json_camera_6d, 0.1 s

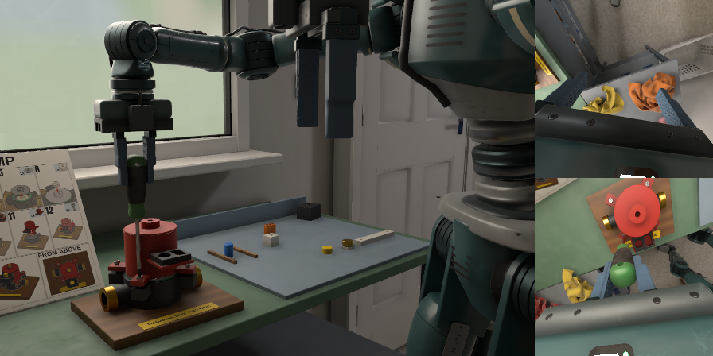R -209 -3 841, 0 99 17, 85 -8 52, 31. L 47 -53 464, 0 99 17, 13 17 -98, 110. Base. Camera 393, 0 -99 -17
{"right": {"position": [-0.209, -0.003, 0.841], "rotation": [-0.523, -0.143, 0.840, 0.852, -0.084, 0.516], "gripper": 0.031}, "left": {"position": [0.047, -0.053, 0.464], "rotation": [0.992, -0.024, 0.125, 0.127, 0.170, -0.977], "gripper": 0.110}, "base": [0.000, 0.000, 0.000]}

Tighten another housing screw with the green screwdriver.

{"right": {"position": [-0.211, -0.001, 0.841], "rotation": [-0.139, -0.166, 0.976, 0.990, -0.019, 0.138], "gripper": 0.022}, "left": {"position": [0.047, -0.053, 0.465], "rotation": [0.992, -0.024, 0.125, 0.127, 0.170, -0.977], "gripper": 0.110}, "base": [0.000, 0.000, 0.000]}
